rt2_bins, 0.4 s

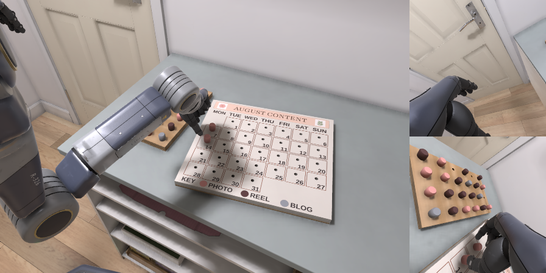R 469 -322 828, 11 -27 -96, 93 37 1, 21, tips 15 22 124, 15 71 125, 7 45 67, -10 40 61, -22 40 54. L 514 207 1006, 0 0 -100, -100 0 0, 96, tips 15 12 123, 21 -106 124, 4 -106 125, -13 -107 122, -28 -104 102. Base. Camera -80 -486 1353, 69 18 -70, 23 -97 -3

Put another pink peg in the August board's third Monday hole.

0 146 195 132 128 128 108 199 128 128 128 128 128 128 128 127 131 128 128 129 128 127 132 128 128 128 128 128 128 0 128 128 128 128 128 128 128 128 128 128 128 128 128 128 128 128 128 128
